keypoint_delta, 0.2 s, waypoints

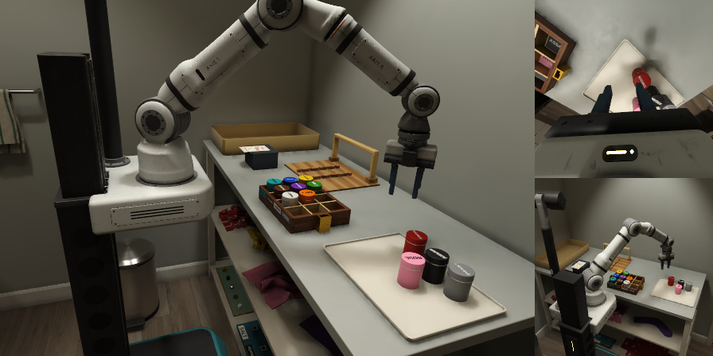R 350 331 812, 1 100 -1, 92 -1 -39, 43. Base. Camera 497, 1 36 93, 100 -4 0

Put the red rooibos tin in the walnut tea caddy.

R520538475499500501499501501
